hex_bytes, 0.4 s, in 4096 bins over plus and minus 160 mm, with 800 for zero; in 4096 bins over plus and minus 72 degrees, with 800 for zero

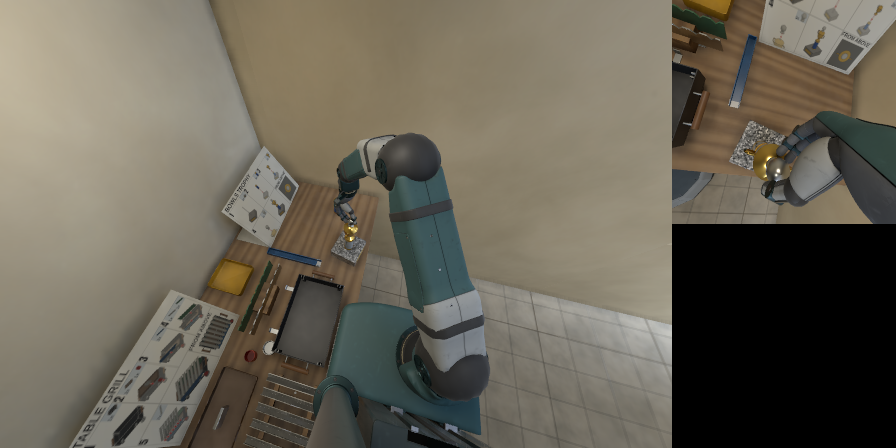R 56 746 476, 43 79 -43, -56 61 56, 38, tips 15 21 125, 21 73 125, 4 73 125. Camera 1026, 0 85 52, 100 0 0

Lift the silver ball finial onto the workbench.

7D57FF7F9801B36C419BA800800800800800800800800800
